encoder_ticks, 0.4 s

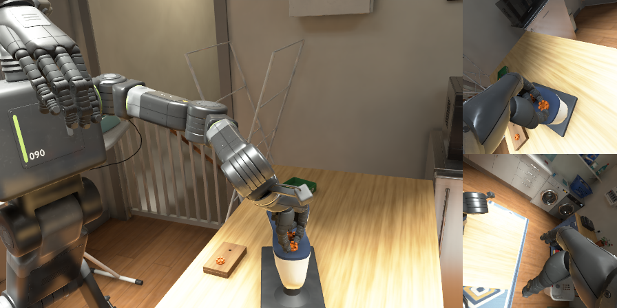R joints 116 37 -71 96 -97 103 -123, 441 -154 1359, 0 0 -100, 100 0 0, 96, tips 15 -12 123, 21 106 124, 4 106 125, -13 107 122, -28 104 102. L joints 81 8 -81 47 46 -109 119, 590 181 1017, 0 0 -100, -8 -100 0, 8, tips 16 -30 124, 16 -62 125, 6 -44 70, -10 -40 62, -21 -39 56. Torso joints 380. Base. Camera 949 -421 1480, -60 72 -35, 78 62 -6
3370,2466,1239,3138,943,3225,647,96,15,-12,123,21,106,124,4,106,125,-13,107,122,-28,104,102,2965,2143,1125,2588,2575,802,3397,8,16,-30,124,16,-62,125,6,-44,70,-10,-40,62,-21,-39,56,380,0,0,2048

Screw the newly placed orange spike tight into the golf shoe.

3370,2465,1239,3138,943,3225,647,96,15,-12,123,21,106,124,4,106,125,-13,107,122,-28,104,102,2964,2346,1079,2928,2562,1030,3081,0,16,-40,121,18,-51,122,6,-44,65,-10,-41,57,-21,-40,52,380,0,0,2048
